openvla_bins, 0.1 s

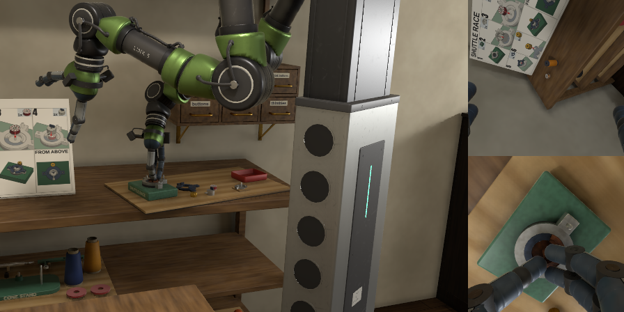R -237 56 1644, -4 95 30, 15 -29 95, 0, tips 0 -8 144, 12 8 146, -12 5 145. L -397 -107 1246, -64 49 59, 47 86 -20, 126, tips 0 75 145, 12 -74 147, -12 -74 147. Base. Camera 512, 5 -97 -23

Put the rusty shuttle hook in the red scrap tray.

128 126 128 128 128 128 0 128 128 128 128 128 128 128 128 128 128 128 128 128 128 128 255 128 128 128 128 128 128 128 128 128 128 128 128
